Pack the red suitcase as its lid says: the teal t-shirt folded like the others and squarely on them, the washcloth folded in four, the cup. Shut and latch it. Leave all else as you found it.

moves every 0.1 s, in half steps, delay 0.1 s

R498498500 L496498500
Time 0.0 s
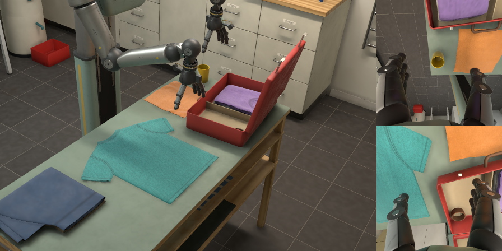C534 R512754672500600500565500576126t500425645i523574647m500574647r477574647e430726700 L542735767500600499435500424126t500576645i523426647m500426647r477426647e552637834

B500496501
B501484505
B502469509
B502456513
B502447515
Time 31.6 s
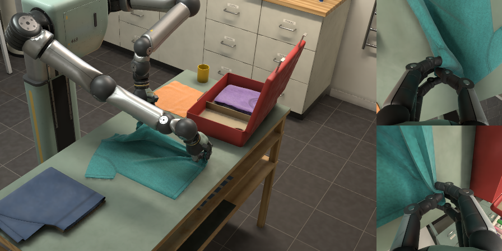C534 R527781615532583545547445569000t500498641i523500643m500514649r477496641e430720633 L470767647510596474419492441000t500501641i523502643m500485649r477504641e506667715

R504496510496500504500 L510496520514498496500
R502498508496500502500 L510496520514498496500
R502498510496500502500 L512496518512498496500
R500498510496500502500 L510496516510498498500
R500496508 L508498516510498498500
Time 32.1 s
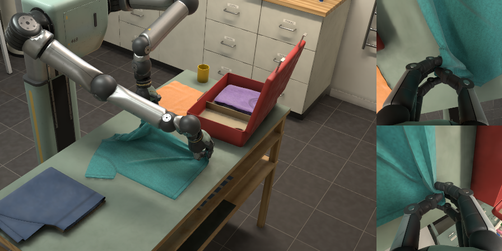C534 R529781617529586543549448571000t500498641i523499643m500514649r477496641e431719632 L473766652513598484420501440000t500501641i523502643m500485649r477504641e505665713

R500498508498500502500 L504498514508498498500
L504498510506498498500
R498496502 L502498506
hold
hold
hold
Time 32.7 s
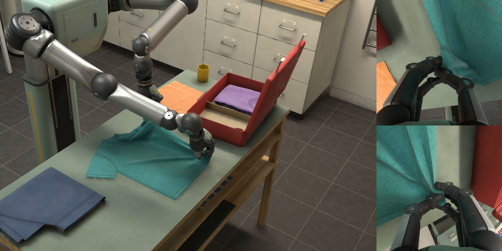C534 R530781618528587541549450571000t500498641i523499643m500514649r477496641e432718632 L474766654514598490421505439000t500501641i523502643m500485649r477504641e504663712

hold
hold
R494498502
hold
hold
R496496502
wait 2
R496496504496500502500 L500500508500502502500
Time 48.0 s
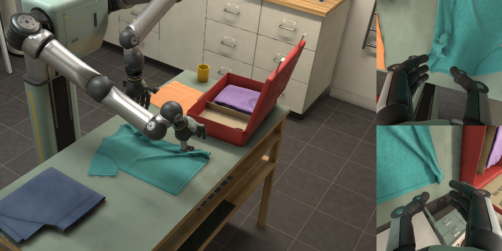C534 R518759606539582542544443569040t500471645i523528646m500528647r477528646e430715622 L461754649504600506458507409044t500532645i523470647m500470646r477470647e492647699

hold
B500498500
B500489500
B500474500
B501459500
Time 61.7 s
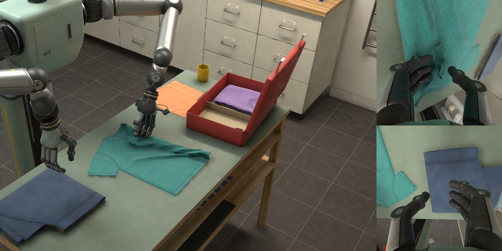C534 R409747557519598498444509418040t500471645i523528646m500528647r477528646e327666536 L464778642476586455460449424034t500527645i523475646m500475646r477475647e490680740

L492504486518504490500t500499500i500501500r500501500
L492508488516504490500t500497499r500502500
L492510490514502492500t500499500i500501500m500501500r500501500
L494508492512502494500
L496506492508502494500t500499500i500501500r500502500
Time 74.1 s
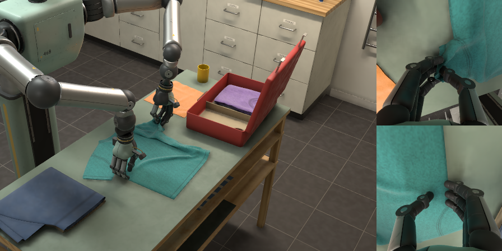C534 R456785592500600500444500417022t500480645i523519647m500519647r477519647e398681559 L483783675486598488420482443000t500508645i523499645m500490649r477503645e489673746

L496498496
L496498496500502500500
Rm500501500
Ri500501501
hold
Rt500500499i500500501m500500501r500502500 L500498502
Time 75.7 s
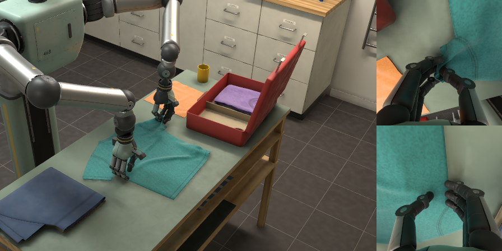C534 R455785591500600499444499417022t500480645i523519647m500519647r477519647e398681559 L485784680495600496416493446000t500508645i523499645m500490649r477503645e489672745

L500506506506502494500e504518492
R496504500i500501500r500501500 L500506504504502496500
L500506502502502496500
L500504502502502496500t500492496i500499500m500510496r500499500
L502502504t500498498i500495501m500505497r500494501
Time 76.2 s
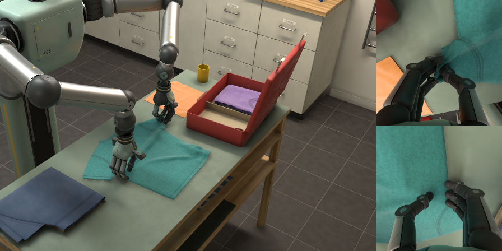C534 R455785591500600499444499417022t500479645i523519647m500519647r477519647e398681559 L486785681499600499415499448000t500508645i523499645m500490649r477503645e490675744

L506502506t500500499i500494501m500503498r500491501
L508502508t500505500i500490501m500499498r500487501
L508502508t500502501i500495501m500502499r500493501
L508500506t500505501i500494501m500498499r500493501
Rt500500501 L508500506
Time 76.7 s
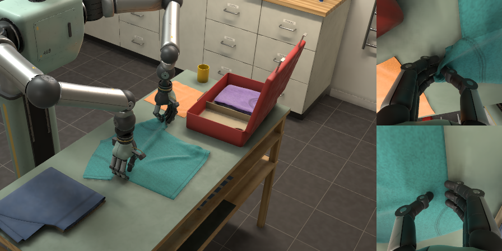C534 R455785591500600499444500417022t500479645i523519646m500519646r477519647e398681559 L488785682500600499414500448004t500512645i523491646m500490647r477491646e489675744

L508502506t500507500i500494500m500495500r500494500
L508502506t500503499i500498500m500498500r500498500
L508502508t500506499i500496500m500495500r500495500
Rt500499500 L508502508t500503499i500498500m500498500r500497500
L508502506t500506500i500495500m500494500r500494500
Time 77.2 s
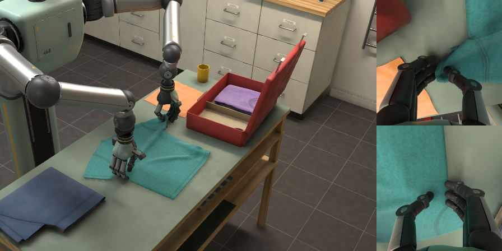C534 R455785591500600500444500417022t500480645i523519647m500519646r477519647e398681559 L491785684500600499414500448018t500520645i523485647m500485647r477485647e489675746

L506500504t500508500i500492500m500492500r500493500
Rr500501500 Lt500511499i500490500m500490500r500490500
Rr500501500 L500496502t500514499i500488500m500489500r500489500
Ri500500501r500500501 L498488500t500515499i500489500m500490500r500489500
Rm500500501r500499500 L498478498i500493500r500493500
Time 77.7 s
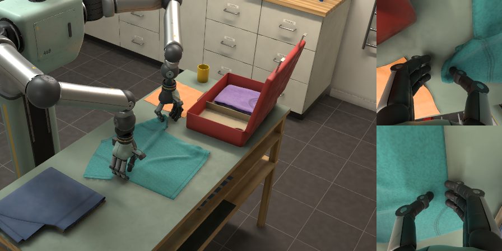C534 R456785591500600499444500417022t500480645i523519647m500519646r477520647e398681559 L492784684500600500415500448045t500534644i523472647m500472647r477472647e488674747

Rr500499500 L498466498t500501501
L498458500t500496501
L498454500
Rm500501500r500501500 L498456500
Ri500501500 L498460498
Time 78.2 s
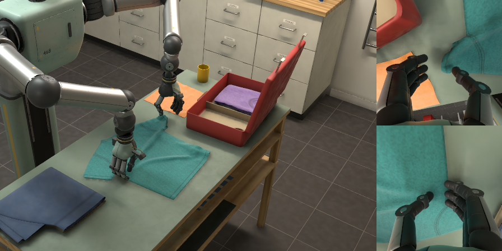C534 R455785591500600499443499418022t500479645i523519647m500519647r477519647e398681559 L492774684500600499415500448049t500535645i523468647m500468647r477468647e487670750

L496472500
L498486500
hold
hold
hold
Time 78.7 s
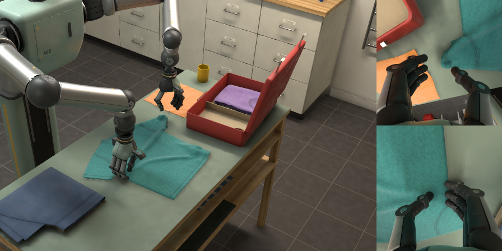C534 R455785591500600499443500417022t500479645i523519647m500519647r477519646e398681559 L492770684500600500415500448048t500534645i523468647m500468647r477468647e487669751

R496494500500504500500t500498500i500501500m500502500 L490500494500496500500t500499500
R496484500500508500500i500502500r500502500 L482500488500494500500i500501500m500501500r500501500
R496476500500510500500r500501500 L478498486500494500500t500497500i500502500m500502500r500502500
R494472502500514500500i500501500r500501500 L478498488500492500500t500499500
R494472504500520500500 L478498488500492500500t500498500
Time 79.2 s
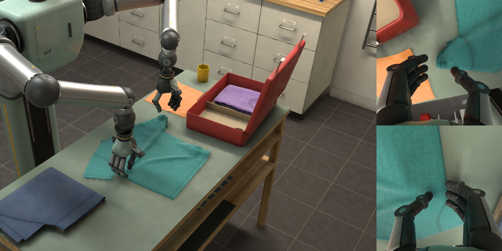C534 R455781592500600499438499421025t500478645i523521647m500521647r477520647e398680558 L488771682500600500417500444046t500533645i523469647m500469647r477469647e488669749

R492472506500526500500e502480498 L480498488500494500500t500494499i500503499m500503499r500503499
R490472508500532500500e500466500 L480498488500494500500t500499500i500501500m500501500r500501500e506492482
R486474510500534500500e504466502 L480498490500494500500t500496500i500503500m500502500r500502500e504492478
R486478510500536500500 L480498488500494498500t500501500i500500501m500500501r500500501
R484486512500536500500 L480500490500494500500t500500501i500501500m500501500r500501500
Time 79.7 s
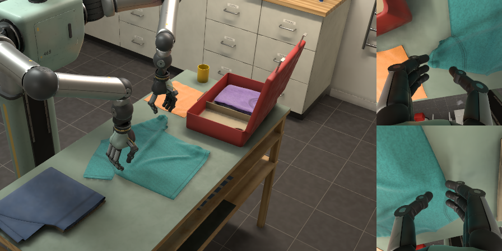C534 R453774594500600499419500441026t500477645i523521647m500521647r477521647e397673558 L484771679500600500421500439040t500529645i523472647m500472646r477471646e489668745

R486490512500534500500e500490500 L482498488500494500500t500501500
R488496510500532500500e502484502 L482498488500494500500
R488498510500532500500e502492502 L482498490500494500500t500499500
R486498510500532500500 L482500492500492500500i500501500m500501500r500501500
R486498512500532500500 L482500490500494500500t500497500i500502500
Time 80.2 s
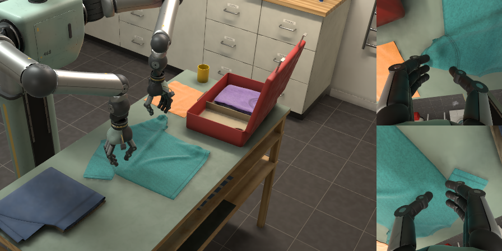C534 R450773597500600500405500470026t500477645i523521647m500521647r477521647e397670557 L479771676500600500424500435040t500530645i523472647m500472647r477472646e490668742

R486500510498532500500 L482500490500494500500t500499500i500501500
R488500510498532500500e502498500 L484498490500494500500t500498500i500501500m500501500r500501500
R488498510500532500500e502486502 L484498492500494500500t500499500m500501500r500501500
R488498510500532500500e502490502 L482498492500494500500t500497500i500502500m500501500r500501500
R486498512500532500500 L484498492500494500500t500499500i500501500m500501500r500501500
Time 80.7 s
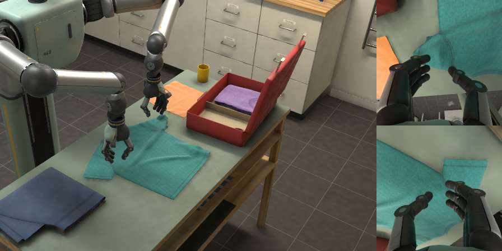C534 R447773600500600500400500500026t500477645i523521647m500521647r477521647e397670557 L475771674500600500428500430037t500528645i523474647m500473646r477473646e491669738

R486498512500532500500 L484498490500494500500m500501500r500501500
R486500510500532500500 L484500492500494500500m500501500r500501500
R486500510500532500500 L486500492500494498500m500501500r500501500
R486500512498532500500 L486500494i500501500m500501500r500501500
R488498512498532500500 L484500494500496500500t500497500
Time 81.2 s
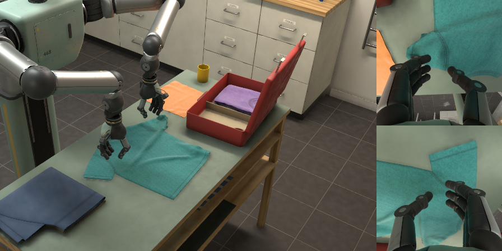C534 R444773603500600500406500533026t500477645i523521647m500521647r477521647e396672557 L471771671501600500433500426034t500526645i523475647m500475646r477475646e492669734

R488498512500532498500 L484500494500494500500t500499500m500501500r500501500
R486500510500532498500e500492500 L486498494500494500500t500498500i500501500
R484500510500532500500e504482504 L486498494500494500500t500500501m500501500r500501500
R486498512500532500500e504490504 L486500494500494500500t500501500
R488498514500532500500 L488500496500494500500t500501500
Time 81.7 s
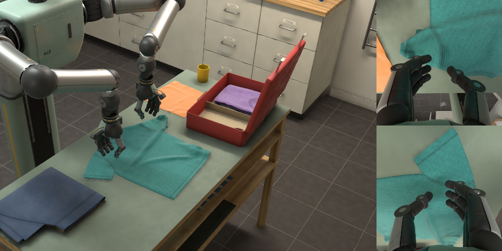C534 R441773606500600500418500558026t500477645i523521647m500521647r477521647e396671557 L468771670500600500436500423032t500525645i523476647m500476646r477476646e492669732

R488498512500532500500 L488498494500496500500
R486500512500532500500 L488500494500496500500t500499500i500501500m500501500r500501500
R486500512500532500500 L488500494500494500500t500497499
R486500512498532500500e506494504 L488500496500494500500t500494499i500503500m500502500r500502500
R484500512498534500500e506494506 L488500498500496500500t500499500i500500501m500499500r500499500
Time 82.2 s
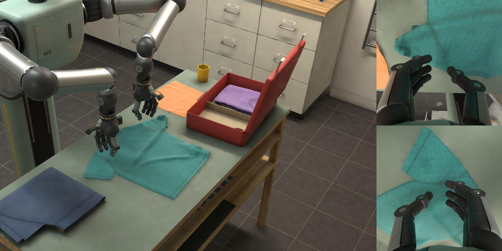C534 R438773610500600500442500582026t500477645i523521647m500521647r477521647e397672558 L465772668500600500441500419029t500524644i523477646m500477646r477477646e492670728

R486500512500532500500e502502502 L488500498500496500500t500497500i500502500m500501500r500501500
R486500512500532500500 L488500496500494500500t500502501i500500499
R486498512500532500500e504496504 L488500496i500500499
R484500512500532500500e508486510 L488504496500496500500i500499500
R486500512500532498500e504492506 L490504498500496500500t500501500i500500501r500501500
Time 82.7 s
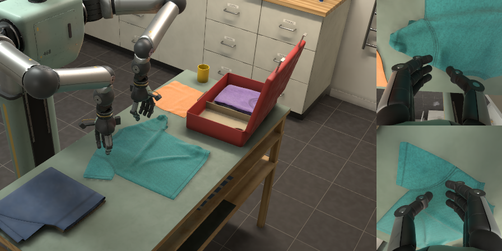C534 R435774613500600500467500594026t500477645i523521647m500521647r477521647e398672558 L463772667500600500444500417028t500523645i523478646m500478646r477478646e493670727

R486500514500532498500e502500502 L492502498500494500500
R484500514500532500500e502506500 L492502498i500501500
R486500512500534500500e502512502 L490504496500496498500
R486502512500534500500 L490506498500496500500t500499500m500501501
R486500514500532500500 L490504498500496500500m500501500
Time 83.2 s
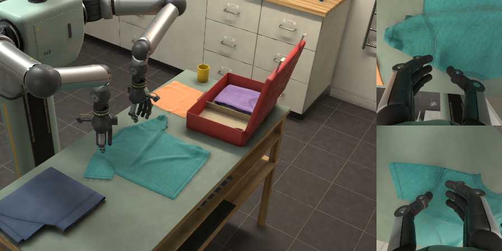C534 R431774616500600500498500600026t500477645i523521647m500521647r477521647e399672559 L461774667500600500447500415028t500524645i523478647m500478646r477478646e493672724

R484498514498532500500e508492506 L492502498500496500500m500501500
R484500514498532500500e512482512 L492504500500496500500
R486500512500530500500e508488510 L492504500500496500500
R490500508500520500500
hold
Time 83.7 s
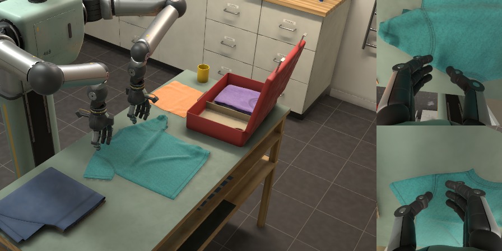C534 R428774620500600500527500596026t500477645i523521647m500521647r477521647e400670561 L460775666500600500450500413027t500523645i523478647m500479647r477478646e493673723

hold
hold
R498510502500512500500 L498508500
R496520504500524500500 L496516500
R496522502500528500500 L496520500
R496520502500526498500 L496518500
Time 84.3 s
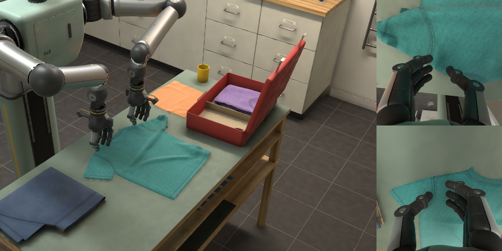C534 R428777620500600500537501593026t500477645i523521647m500521647r477521647e401673561 L459777666500600500450500413027t500523645i523478647m500479647r477478646e493674722

R496520502500522498500 L496516500
R496518502500520500500 L496516500
R496516502500514500500 L496514500
R498514502500510500500 L498512500
R498514502500508500500 L498512500
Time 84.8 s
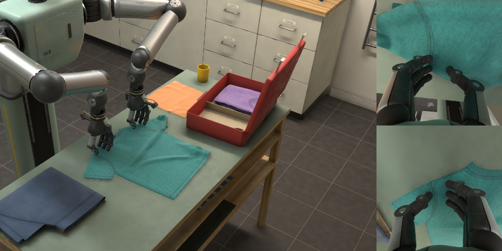C534 R427782621500600500555500584026t500477645i523521647m500521647r477521647e401678562 L459782666500600500450500413027t500523645i523478647m500479647r477478646e493678721

R496512502500506498500 L498512500
R496510500500504498500 L498510500
R496506500 L498508500
R496504500500502500500
Rr500501500 L496500502
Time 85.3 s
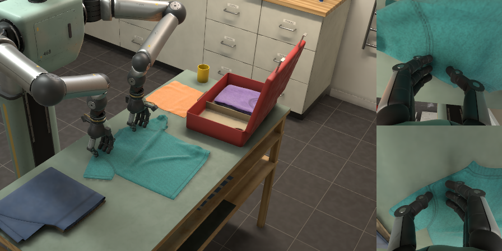C534 R427785621500600500559500581025t500477645i523521647m500521647r477520646e401681562 L459785666500600500450500413027t500523645i523479646m500479646r477478646e493680721

R494504502 L494500502e500494494
R492504502i500501500 L494500504e500494496
R490504504m500501500r500501501 L492500506
R488504506 L488500508
R484504508 L486500508
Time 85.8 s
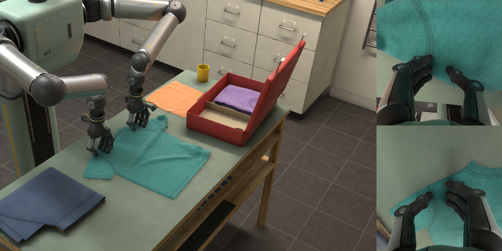C534 R426785621501600500559500580025t500478645i523521646m500520646r477521646e401681562 L458785667500600500450500413026t500523645i523479646m500479646r477478646e493679721

R484504510 L484500510
R482502510i500501501m500501501 L484500510
R482502510t500499500 L484500512i500500501
R482504510m500501501 L482500512
R482504510 L482500512
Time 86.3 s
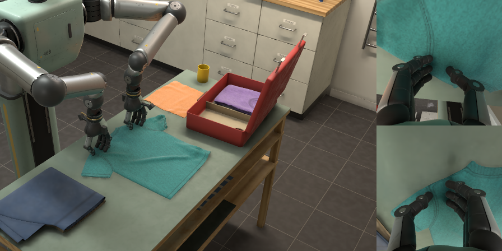C534 R423785624501600500559500580026t500477645i523521647m500521647r477521647e402682562 L455785669500600500450500413026t500523645i523479647m500479646r477478646e493680721

R482504510 L484500510m500500501
R482504508 L484500510
R482504508r500502501 L484500510
R484504508e508498510 L486500510i500499500
R486504506e506500508 L488500508
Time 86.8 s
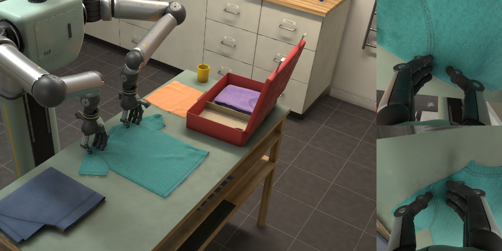C534 R420785626501600500560499580026t500477645i523521647m500521647r477521647e402682563 L451785672500600500450500413026t500523645i523479647m500479647r477478646e493680721

R488504504 L490500506m500499500
R490502504 L492498504
R492500502i500501500m500502500 L494496502i500499500
R494496502 L496492502500498500500
R496488500i500501500m500501500r500501500 L498486500
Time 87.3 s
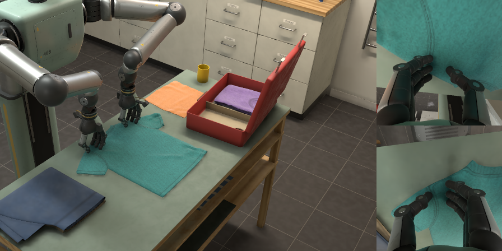C534 R418785627500600500559500580027t500477645i523521647m500522647r477522647e403682564 L449785673500600500450500413027t500523645i523479647m500479647r477478646e493680722

R498478498 L500476498500498500500
R500468498500504500500i500499500m500499500r500499499 L500468496500498500500
R500460498500506500500e504456502 L500460494500496500500
R500458494498504500500e504438504 L502458494500496498500
R498472496e502458504 L500472498
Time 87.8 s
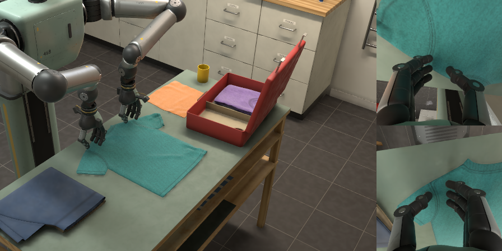C534 R418778627500600500561500579027t500477645i523521647m500522647r477521647e403676563 L450778672500600500453500412027t500523645i523478647m500479647r477478646e493676722

L498490500502498500500
hold
L498500498500500500500
hold
hold
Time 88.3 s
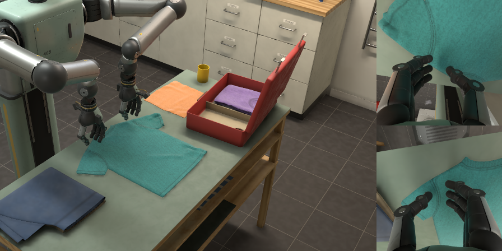C534 R418775626500600499562500579027t500477645i523521647m500521647r477521646e403671564 L450775672500600500454500411027t500523645i523478647m500479647r477478646e493674722

hold
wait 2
B500496500
B500484500
B500468500
B500455500
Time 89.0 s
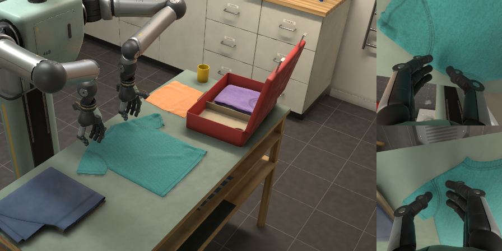C534 R417775625500600499562501579027t500477645i523521647m500521647r477521646e402671562 L449775671500600499454499411027t500523645i523478647m500479647r477478646e491674720

B501449499
B501449499
B500457500
R504498510 B500470500
B500487500
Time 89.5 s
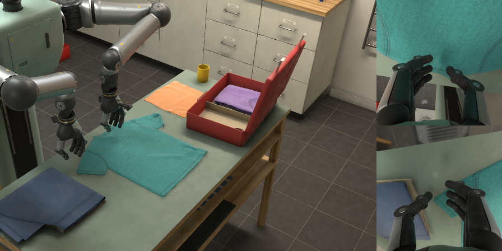C534 R402775602500600500562500579027t500477645i523521647m500521647r477521646e387671541 L434775648500600500454501411027t500523645i523478647m500479647r477478646e477674698

hold
hold
L500500504
hold
hold
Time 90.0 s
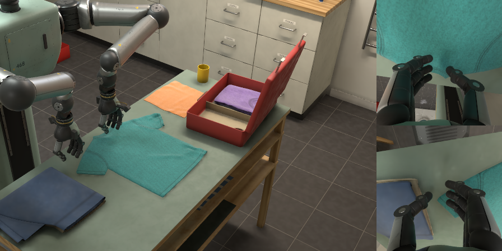C534 R401775601500600499562501579027t500477645i523521647m500521647r477521646e385671538 L433775647500600500454500411027t500523645i523478647m500479647r477478646e475674696

hold
hold
hold
hold
R500500500 L508494494498498498500
